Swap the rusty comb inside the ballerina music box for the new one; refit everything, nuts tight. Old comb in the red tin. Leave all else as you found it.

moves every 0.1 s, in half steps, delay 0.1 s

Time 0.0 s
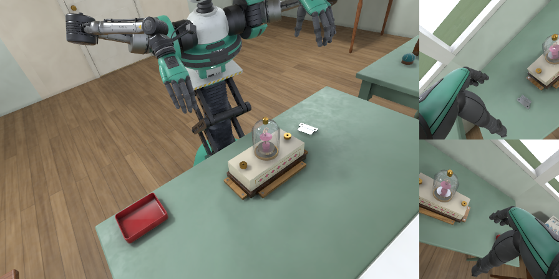C539 R464598422500600500540500408096t515488623i521606624m504606625r487607622l472604602e376551481 L565581459500600500461500592096t515512623i521394624m504394625r487393622l472396602e604571542

hold
B502496502
B506486509
B513473518
B519461526
B524452531
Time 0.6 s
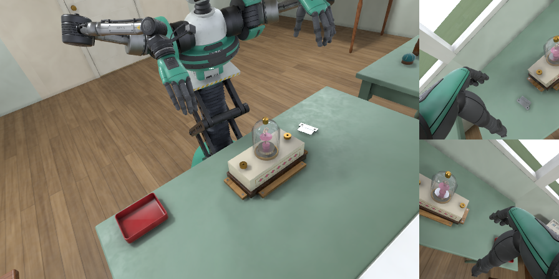C539 R464597417500600499543499410096t515488623i521606624m504606625r487607622l472604602e374551474 L564581458500600499458500591096t515512623i521394624m504394625r487393622l472396602e600571541

B527446534
B528444536
B526447535
B523453531
B518462525
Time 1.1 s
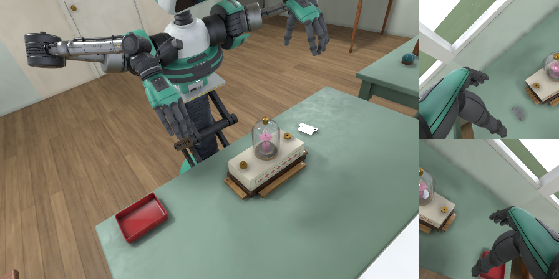C539 R460598391500600500554500416096t515488623i521606624m504606625r487607622l472604602e365551439 L554581443500600500447500585096t515512623i521394624m504394625r487393622l472396602e581571532

B512474517
B506488508
hold
hold
hold
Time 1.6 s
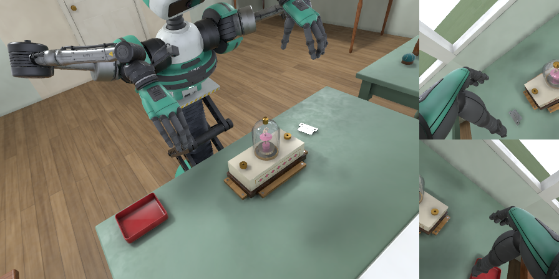C539 R460598383500600500558500418096t515488623i521606624m504606625r487607622l472604602e363551423 L552581439500600500444500583096t515512623i521394624m504394625r487393622l472396602e574571527

hold
R497502495
hold
hold
hold
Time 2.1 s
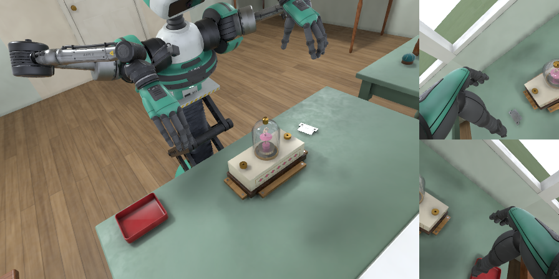C539 R460598383500600500558500418096t515488623i521606624m504606625r487607622l472604602e363551423 L552581439500600500444500583096t515512623i521394624m504394625r487393622l472396602e574571527

hold
R496498498
R490498493499504498500
R482494485500506497500e489510505
R477492482499508496500e484512509
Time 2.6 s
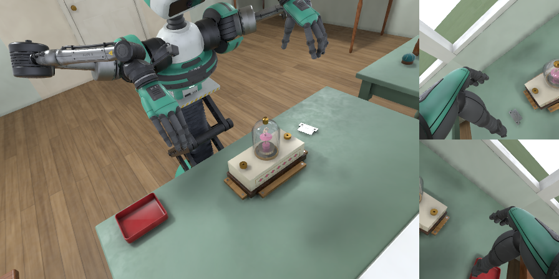C539 R459598382501600499556499417096t515488623i521606624m504606625r487607622l472604602e362552423 L552581439500600500444500583096t515512623i521394624m504394625r487393622l472396602e574571527

R471490476499510496500e483516510
R466490473501512494500e478524511
R462492471503514493500e477530509
R459494470501514492500e475534510
R459496470503514490500e476540507
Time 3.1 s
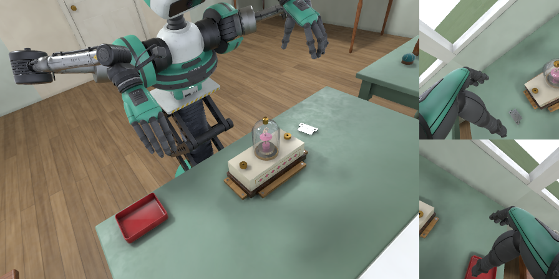C539 R451596375507600500547497412096t515488623i521606624m504606625r487607622l472604602e357557426 L552581439500600500444500583096t515512623i521394624m504394625r487393622l472396602e574571527

R463500472503512490500e481544504
R469504473506510491500e484550499
R475508476506510491500e491550494
R485510479506506491500e496554488
R496512483507504493500e500556483
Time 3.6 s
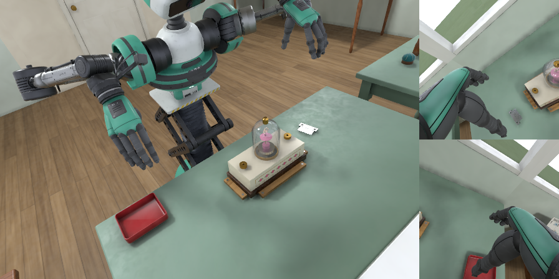C539 R444596368516599503538497408096t515488623i521606624m504606625r487607622l472604602e352569426 L552581439500600500444500583096t515512623i521394624m504394625r487393622l472396602e574571527

R506514488507500493500e510552473
R517514490507496495500
R529508492503494498500
R538508498504492499500e531534461
R544504500502490503500e536520460
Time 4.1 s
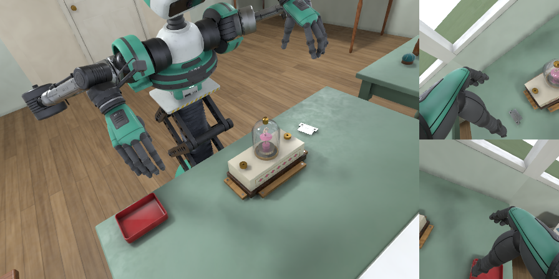C539 R447599365521597509539500408096t515488623i521606624m504606625r487607622l472604602e355582420 L552581439500600500444500583096t515512623i521394624m504394625r487393622l472396602e574571527

R548498503499488506500e537508462
R548496505497488507500e542502463
R546494507496488508500e540498467
R543490506494488509500e540492470
R541488506493490510500e535486473
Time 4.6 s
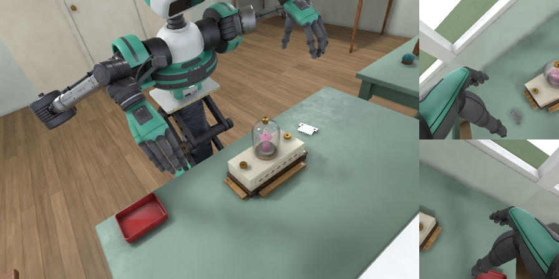C539 R460599366514599510549502413096t515488623i521606624m504606625r487607622l472604602e365585410 L552581439500600500444500583096t515512623i521394624m504394625r487393622l472396602e574571527

R536486506491492511500e533482477
R531486505491492511500e531482481
R525486504493492510500e528478485
R520488503494494509500e524478488
R514490502493498507500e519480492
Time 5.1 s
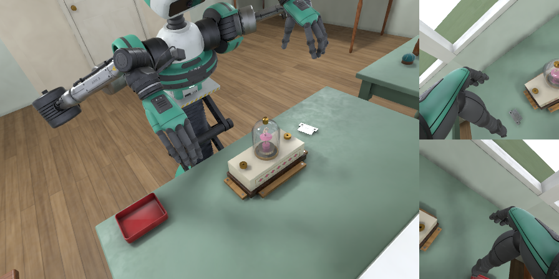C539 R468596367503600504556501417096t515488623i521606624m504606625r487607622l472604602e374580404 L552581439500600500444500583096t515512623i521394624m504394625r487393622l472396602e574571527

R511492502493498505500
R507494503497498502500
hold
R500498500
hold
hold
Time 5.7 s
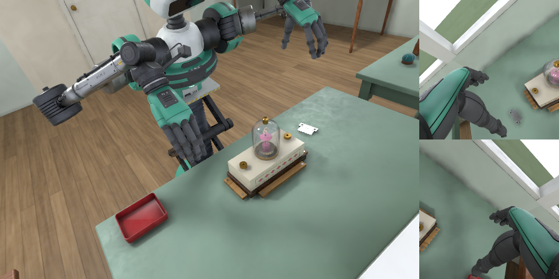C539 R469594367500600500557500418096t515488623i521606624m504606625r487607622l472604602e377578403 L552581439500600500444500583096t515512623i521394624m504394625r487393622l472396602e574571528

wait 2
Ri501500500r500489501l500498501
Ri502500500m501500500r500458494l502476507
Ri502500500m502500500r502437467l506446496
Rm502500500r503450448l507440468
Rl505462455
Rl501489465
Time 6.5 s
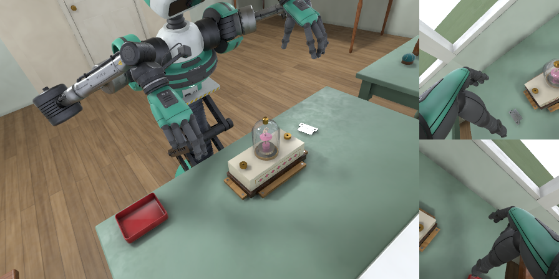C539 R469594367500600500557500418096t515488623i523605624m505606625r488549602l476562605e377578403 L552581439500600500444500583096t515512623i521394624m504394625r487393622l472396602e574571528

Rl500500486
Rr500501495l500501494
L490506490
Rr500500498 L477516475
Rr500500499 L460530454
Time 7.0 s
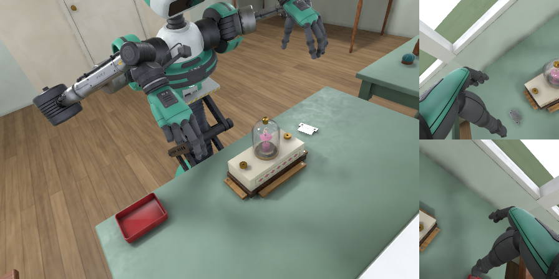C539 R469594367500600500557500418096t515488623i523606624m506606625r490540568l478538561e377578403 L552581439500600500444500583096t515512623i521394624m504394625r487393622l472396602e574571527

L445542436
L434548427
L431550424
L431550424e474502418
L432550425e469500421
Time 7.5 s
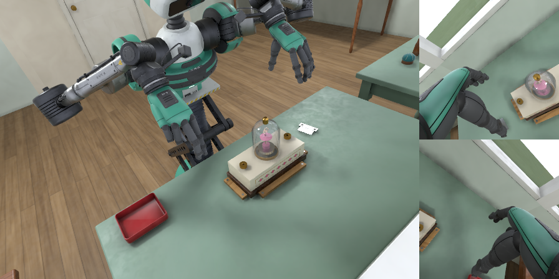C539 R469594367500600500557500418096t515488623i523606624m506606625r490540566l479539560e377578403 L538592422500600501444499583096t515512623i521394624m504394625r487393622l472396602e571572509

L439546431
L444540439498498501500
L457532452
L469522466
L483512480
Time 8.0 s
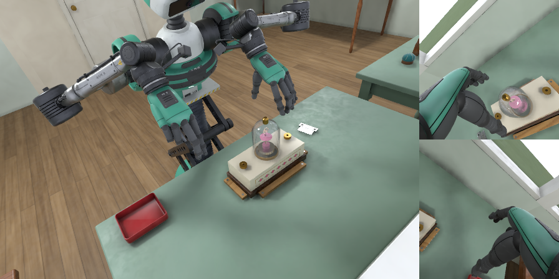C539 R469594367500600500557500418096t515488623i523606624m506606625r490540566l479539560e377578403 L522603405500600501443499582096t515512623i521394624m504394625r487393622l472396602e562574491

hold
hold
hold
hold
L498518501
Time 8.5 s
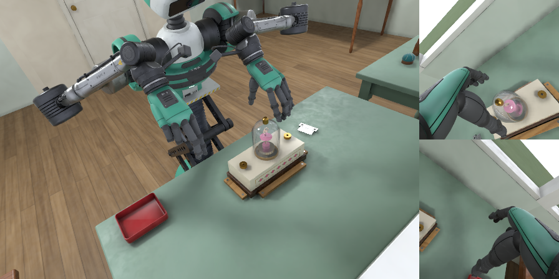C539 R470594367500600500557500418096t515488623i523606624m506606625r490540566l479539560e377578403 L520605403500600500443500582096t515512623i521394624m504394625r487393622l472396602e561574488

L498540501
L500564500
L503574500e506528505
L501576502
L501566502499500498500
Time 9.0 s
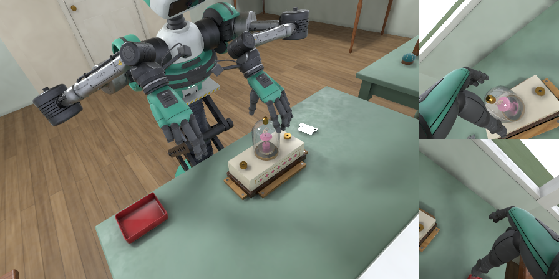C539 R469594367500600500557500418096t515488623i523606624m506606625r490540566l479539560e377578403 L520617403499600500443500582096t515512623i521394624m504394625r487393622l472396602e562580489

L498550501
L498534501
L500516500
L500506500
L500500500
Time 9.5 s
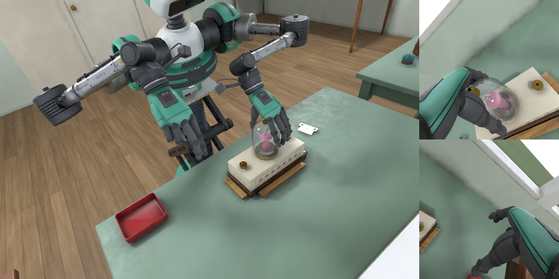C539 R469594367500600500557500418096t515488623i523606624m506606625r490540566l479539560e377578403 L520629403500600500443500582096t515512623i521394624m504394625r487393622l472396602e562585489

hold
Lt500498501i500502501m500503500r500503500l500502501
Lt500496501i500505501m500505500r500505500l500503502
Lt500496501m500505500r500505500
Lt500494501i500506500m500505500r500505500
L500500500t500494500i500505500m500505500r500505500l500503502
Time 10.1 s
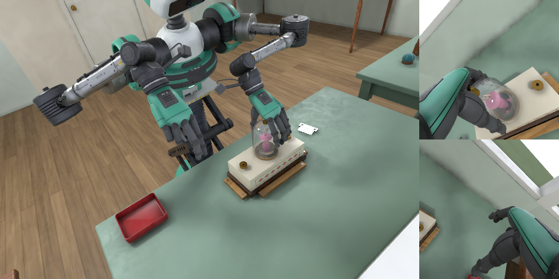C539 R469594367500600500557500418096t515488623i523606624m506606625r490540566l479539560e377578403 L520629403500600500443500582094t515508624i521400625m504399625r488398622l472398604e562585489

Lt500498500i500505500m500505500r500505500l500504502
Lt499502500i500506500m500505500r500505500
Li500501500m500505500r500505500l500502501
Lm500505500r500505500l500502501
Lt500498500i500502500m499500500r500506500l500503501
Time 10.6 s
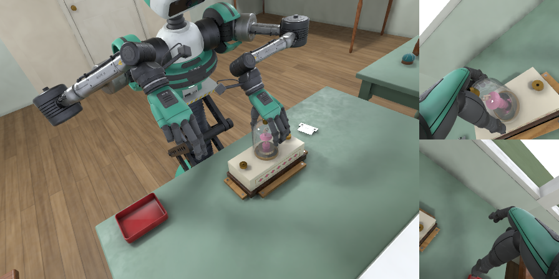C539 R469594367500600500557500418096t515488623i523606624m506606625r490540566l479539560e377578403 L520629403500600500443500582088t515508624i521405625m504406625r488407622l472402606e562585489

Lt500491502i500505501m500501500l500507503
Lt500486502i500508501m500503500
Lt500485502i500509501m501505500
Li500510501
Li499511501m500506500
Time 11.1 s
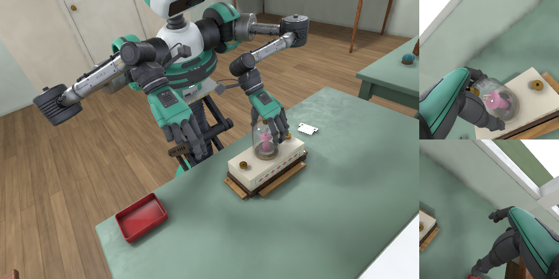C539 R469594367500600500557500418096t515488623i523606624m506606625r490540566l479539560e377578403 L520629403500600500443500582081t515502625i521406625m504406625r488411622l472410609e562585489

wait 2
Rt500505501i500491501m500494500 L500478500
Rt500511501i500486501m500489500 L501454502
Rt500511501i501486500m500488500 L500424500e499462498
Rt500513500i501489500m500488500 L498404501e495454496
Rt500512500i500495500m500488500 L498394501e492452496
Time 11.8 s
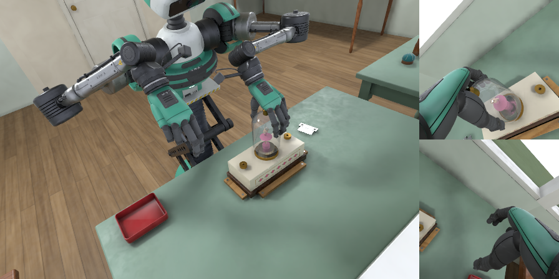C539 R470594367500600500557500418078t515499624i524590625m506595625r490540566l479539560e377578403 L520618403500600500443500582081t515502625i521406625m504406625r488411622l472410609e562581489

Rt500511500i500494500m500489500 L502396499e488452494
Rt500506500i500495500m500495500 L509412499
R502502503t500506500i500497500m500498500 L522428497
R519508513t501523497i499489499m500489498r500500498l501501498 L547464494
R538516527498500501500t500504500i500497500m500497500r500500499l500500499 L567498491
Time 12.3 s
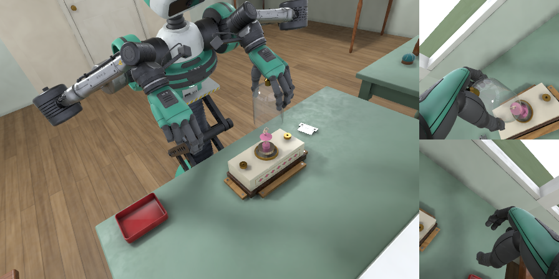C539 R470595368500600500557500418054t515513624i524582625m506583625r490540566l479539560e377578403 L523596402500600500443500582081t515502625i521406625m504406625r488411622l472410609e560571488

R564524543t500494500i500502500m500501500r500500501 L585530489
R580530554r500500501l500500501e557496477 L591548487
R589536560i500503500e569494476 L591560487e522530531
R589536560 L588564486500500500500e518530526
R588536563 L587562488e516528526
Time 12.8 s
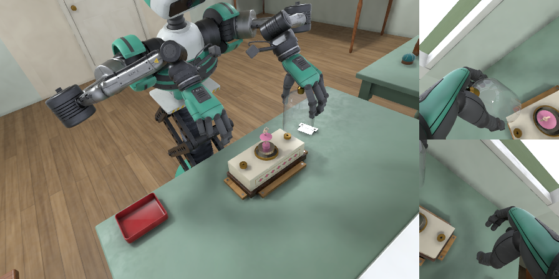C539 R488602380500600500557500418055t515512624i524582625m506581625r490540566l479539559e389578398 L546606399500600500443500582081t515502625i521406625m504406625r488411622l472410609e565576495

R587538564 L587566488e512530521
R588536563 L588562486
R587536561 L587564488
R578534555 L587564488
R567528546 L587564488
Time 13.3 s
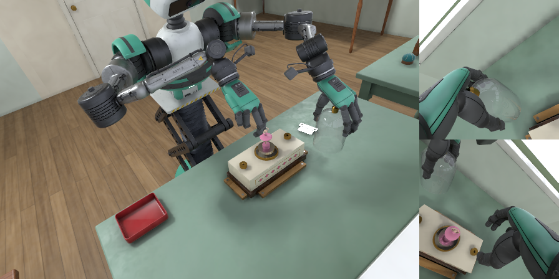C539 R511612396500600500557500418055t515512624i524582625m506581625r490540566l479539559e413579395 L568623395500600500443499582081t515502625i521406625m504406625r488411622l472410609e568584500

R549520534e555496508 L586564486
R531512522e536496506 L581564487t499489502
R515504511 L568560489
R505502504500500500500 L553556492
L528544495
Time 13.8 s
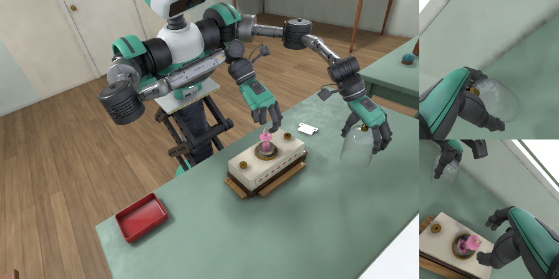C539 R521616403500600500557500418055t515512624i524582625m506581625r490540566l479539559e426579396 L589640392500600500443499582082t514504625i521406625m504406625r488411622l472410609e567591498

L509534499
L497518500
L497504500
hold
hold
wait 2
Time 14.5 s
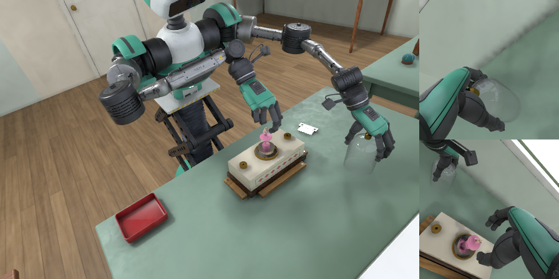C539 R521616403500600500557500418055t515512624i524582625m506581625r490540566l479539559e426579396 L592646391500600500443500582082t514504625i521406625m504406625r488411622l472410609e566594496

L498496501
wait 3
L500500500t501488502m501505500
R498498501 L500504500e499494498
L498508501
L500506500
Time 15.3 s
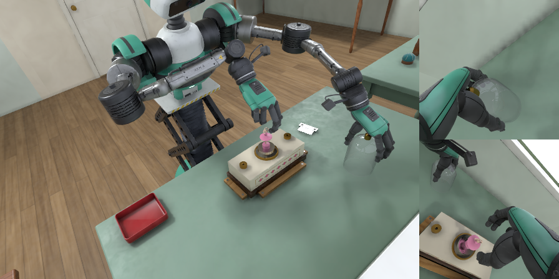C539 R521616403500600500557500418055t515512624i524582625m506581625r490540566l479539559e426579396 L592647391500600500443500582082t515504625i521406626m504406625r488411622l472410609e566594496

L498508501
L500508500
L500498500
hold
hold
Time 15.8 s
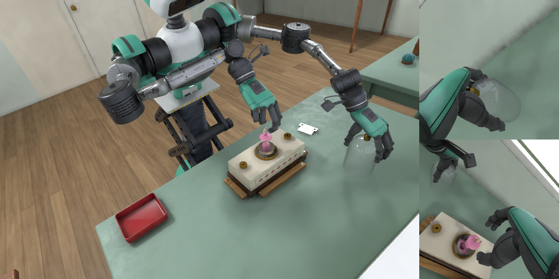C539 R521616403500600500557500418055t515512624i524582625m506581625r490540566l479539559e426579396 L591648391500600500443500582082t515504625i521406625m504406625r488411622l472410609e566594496

hold
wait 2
R502516503 Lt501489502i499509501
R506538505 L500500500t500495501i500504500m500502500
R505560504 Lt500501500i500499500m500499500
R501570502 Lr500499500l500499500
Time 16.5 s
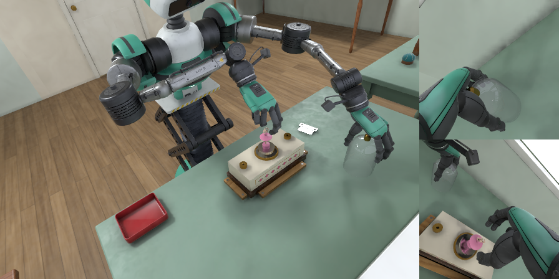C539 R521619403500600500557500418055t515512624i524582625m506581625r490540566l479539559e426581396 L592647391500600500443500582083t515504625i521406625m504406625r488411622l472410609e566594496

R500568500 Lt500501500i500499500m500498500r500498500l500498499
R499560498e497522500 L498496501t500501500i500498500m500498500r500497500l500497499
R499546498e497514500 L498476501t500502499i500496500m500496500r500495500l500495498
R498532501 L500450500t500504499i500490499m500490500r500487500l499489495
R500516503 L500420500l500491496
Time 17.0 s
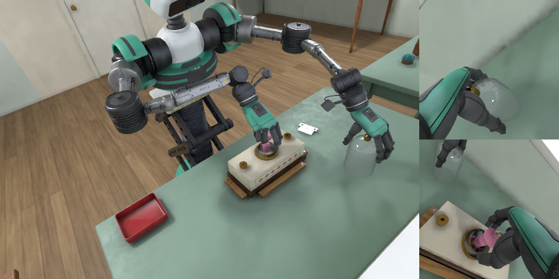C539 R522635403499600500557501418055t515512624i524582625m506581625r490540566l479539559e426588396 L591647391500600500443500582090t515508624i521402625m504403625r488409622l472409609e566594497

L498408504i500496499r500491500l500492496
L496414515r500495500l499493496
L491436533
L483458563r500498500l499496498e528482564
R500498500 L479474591e534486593
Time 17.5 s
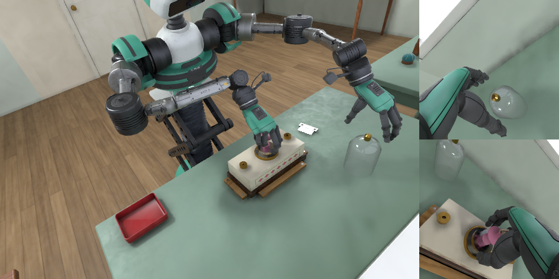C539 R522638403500600500557500418055t515512624i524582625m506581625r490540566l479539559e426589396 L591626394500600500443500582096t515512623i521394624m504394625r487394622l472399604e568587500

L476488608
L472502610
L476512598
L479522581
L485528552
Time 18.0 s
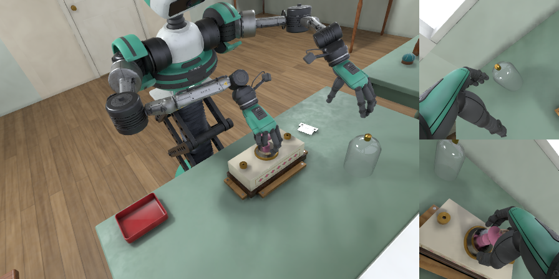C539 R522638404500600500557500418055t515512624i524582625m506581625r490540566l479539559e426589396 L585624420501600499443501582096t515512623i521394624m504394625r487393622l472396602e575586526

L492530527
L498520511
hold
hold
hold
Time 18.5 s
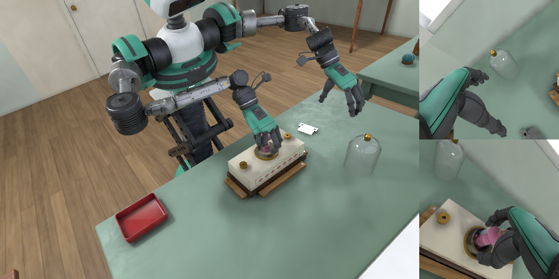C539 R522638403500600500557500418055t515512624i524582625m506581625r490540566l479539559e426589396 L583629427500600500443500582096t515512623i521394624m504394625r487393622l472396602e575587533

hold
Lr500508501l500501501
Li501500500m501500500r500539496l502520507
Li502500500m502500500r502563470l506551499
Lr503553450l507562471
Lr502524452l504540453
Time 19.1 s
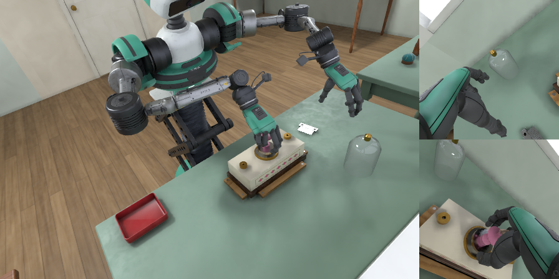C539 R522638403500600500557500418055t515512624i524582625m506581625r490540566l479539559e426589396 L583629427500600500443500582096t515512623i523394624m505394625r488449605l476435607e575587533

Lr501504474l501513463
Ll500500483
Ll501500498
Rt500507500i500495500m500495500 Lt500495501i500510501m500506500r500500499l501499497
Lt500490501i500516501m500511500
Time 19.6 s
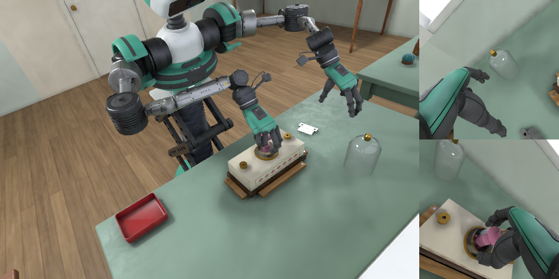C539 R522638403500600500557500418055t515512624i524582625m506581625r490540566l479539559e426589396 L583629427500600500443500582096t515512623i523395624m506394625r490460567l478462562e575587533

Ri500495500m500495500 Lt500489501i500514501m500512500
Rt500504500i500495500m500496500 Lt500488500i501505500m500512500
Rt500503500i500495500m500496500 Lt500498500i500502500m500501500
Rt500503500i500495500m500496500 Lt500493501i500505500m500502500r500499498l500500498
Rt500503500i500496500m500496500 Lt500499500i500501500r500500499l500501500
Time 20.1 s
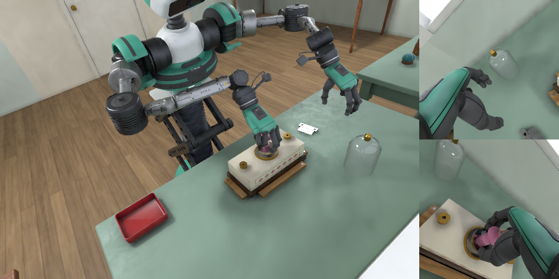C539 R522638403500600500557500418038t515520624i524573625m506573625r490540566l479539559e426589396 L583629427500600500443500582074t515498624i524411625m506408626r490460566l479461560e575587533

Rt500504500i500495500m500496500 Lt500493500i500502500m500504500l500500499
Ri500496500m500496500 Lt501490499i500503500m500506499r500500498l500500498
Rt500504500i500495500m500496500 Lt500501500i500499500m500501500r500500501l501500500
Rt500504500i500495500m500496500 Lt500504500m501500500
Rt499504500i500495500m500496500 Ll500500502
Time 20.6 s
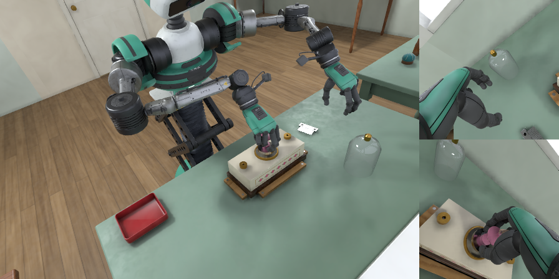C539 R522638403500600500557500418026t516525624i524566625m506567625r490540566l479539559e426589396 L583629427500600500443500582063t515491625i523413625m506412625r490460565l479461558e575587533

Rt499504500i500495500m500496500
Rt500504500i500495500m500496500
Rt500504500i500497500m500496500
Rt500499500i500501500m500495500
Rt501504499i500498499m500499499
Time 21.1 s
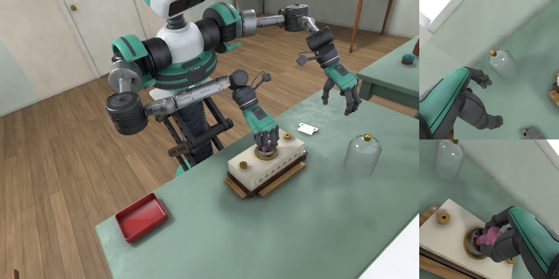C539 R522638403500600500557500418018t515528625i524561626m506562625r490540566l479539559e426588396 L583629427500600500443500582068t515495625i524412625m507411625r490460566l478461560e575587533

Rt501510497i499495498m500498498r500500498l500500499
R500492500t501512497i499494498m500497498r500500497l501500497 L487498495
R500476500r500500497 L466500487
R488470496500498500500r500500497l501501497 L438500475e500496473
R467478491500494500500i499494499r500500497 L413502466e499496454
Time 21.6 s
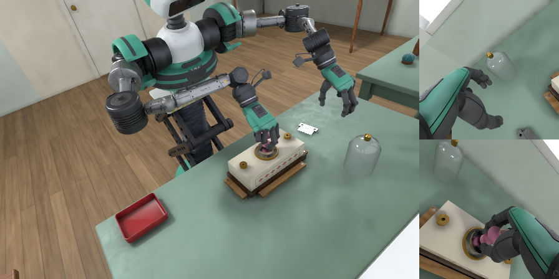C539 R522635403500600500557500418016t515530624i524560625m506562625r490540563l479539557e426588396 L578629425500600500443500582068t515495625i524412625m507411625r490460566l478461560e575588532

R440492484500488500500m500495498r500500497l500500498 L395500459499500498500e496500439
R415506477500484500500r500500497l500500498 L390502458e492504430
R400514473500482500500t501511497i499494498l500500498 L391500457e488504428
R393520473502482499500r500501497l500501498 L391502457e483504421
R393522473503482500500l500501498 L392502459e476504414
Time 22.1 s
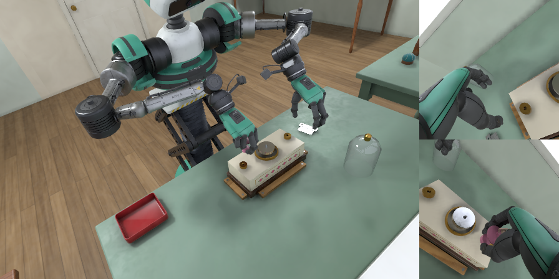C539 R502635398500600499567500426016t515530624i524560626m506562625r491540559l479540553e406587395 L551630415500600499443501582068t515495625i524412625m507411625r490460566l478461560e573588516

R394522472501480502500 L392502459e470502416
R396524471500480500500t502512497i499494498m500494498r499501499l500501499 L399502461e466502421
R396528473500480500500l500501499 L410502466e465500429
R399542476501482502500r499501499 L427504473
R411552475501482502500 L449498480497500500500
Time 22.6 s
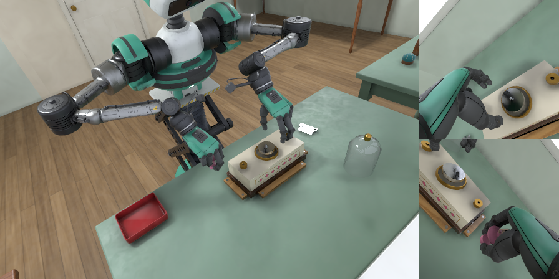C539 R475642391500600500579500439016t515530624i524560625m507562625r490541557l478542551e373587405 L526631405501600500443501582068t515495625i524412625m507411625r490460566l478461560e566588495

R430566481501482502500t502514496i498493497r500502499 L470500489
R455570488500484500500
R478564496500490500500i499493498
R492550499500494500500
R499530498 L500500500
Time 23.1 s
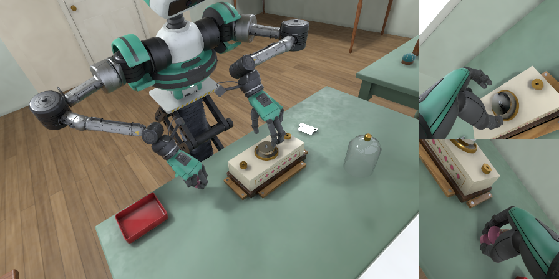C539 R462658387500600500586500449016t515530624i524560625m507562625r490543556l478542551e360588415 L520631403501600499443502582068t515495625i524412625m507411625r490460566l478461560e562589489

R500512500
hold
hold
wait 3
L503500500
hold
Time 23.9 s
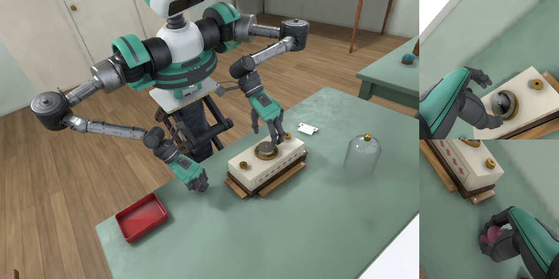C539 R462661387500600500586500450016t515530624i525559625m507562625r490543556l478542551e360589414 L520631403501600499443502582068t515495625i524412625m507411625r490460566l478461560e562589489

hold
hold
R500502500
R500506500
R500508500
R500508500
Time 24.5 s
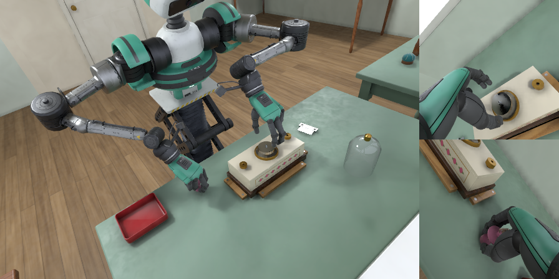C539 R462662387500600500586500450016t515530624i525559625m507562625r490543556l478542551e361589414 L521631403501600499443502582068t515495625i524412625m507411625r490460566l478461560e562589490

R500510500
R500510500
R500500500
R498498501
hold
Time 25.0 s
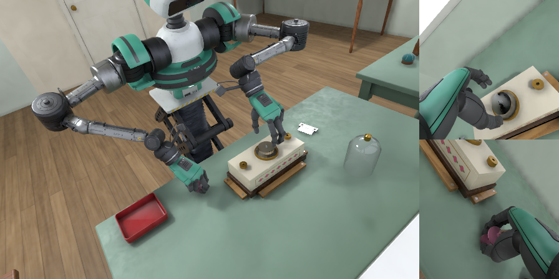C539 R462663387500600500586500450015t515530624i524559625m507561625r490543556l478542551e361589414 L520631403501600498443502582068t515495625i524412625m507411625r490460566l478461560e562589490

hold
hold
Rt503514496m499493497
Rt503512497i498494498m499494498 L500500500
Rt501505499i499498499m500498499 L500512500
